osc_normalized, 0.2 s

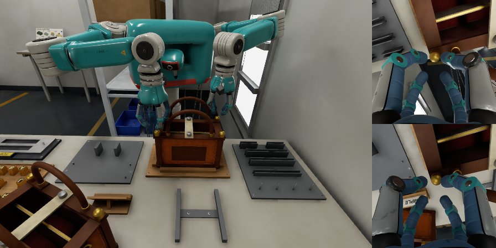R 471 -205 1024, 0 0 -100, 99 13 0, 30, tips 0 -22 123, 22 0 123, 0 22 123, -22 0 123. L 463 33 1024, -1 0 -100, 12 -99 0, 30, tips 0 22 123, 21 0 123, 0 -22 123, -22 0 123. Base. Camera 928 -299 1306, -78 34 -53, 39 92 3

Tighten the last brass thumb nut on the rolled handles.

[-0.034, -0.081, 0.221, 0.000, 0.000, 0.000, 0.44, 0.000, -0.026, 0.004, 0.032, 0.000, 0.000, 0.000, 0.031, 0.000, -0.026, 0.000, 0.001, 0.033, 0.071, 0.221, 0.000, 0.000, 0.000, 0.44, 0.000, 0.030, 0.003, 0.029, 0.000, 0.000, 0.000, -0.026, 0.000, -0.024, 0.000, -0.002, 0.000, 0.000, 0.000]
